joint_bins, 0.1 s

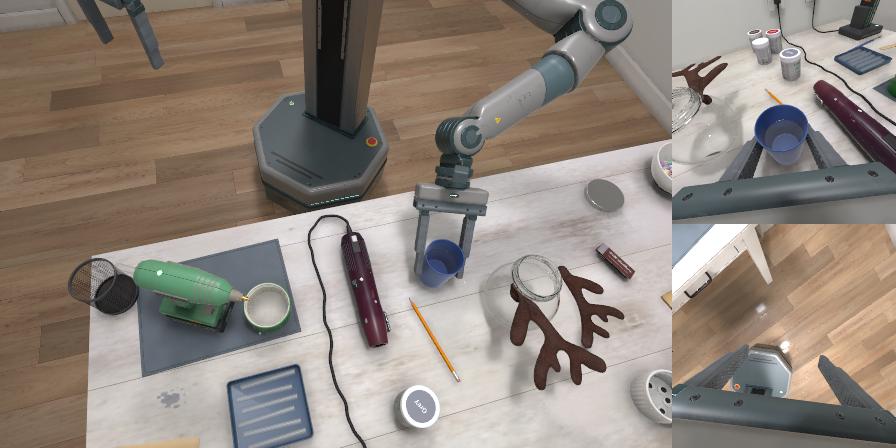R joints 94 34 -82 112 -83 98 -102, 544 -131 219, 0 0 -100, 0 -100 0, 128. L joints -7 80 -12 115 23 -54 75, 577 623 60, 69 33 -64, 43 -90 0, 70. Torso joints 643. Camera 936 560 772, -42 -20 -88, -51 86 5

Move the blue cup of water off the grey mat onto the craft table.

128 128 128 128 128 128 128 255 128 128 128 128 128 128 128 127 128
